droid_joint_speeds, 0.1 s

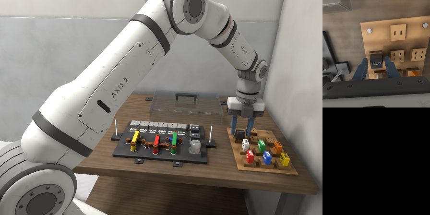R joints 23 44 80 0 55 -44, 641 -247 42, -1 0 -100, 36 -93 0, 41. Torso joints 469. Base. Camera -94 -317 458, 80 42 -43, 47 -88 1

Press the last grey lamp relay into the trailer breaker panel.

[0.00, 0.02, 0.00, 0.00, -0.02, 0.00, 0.63, 0.000, 0.000, 0.000, 0.00]
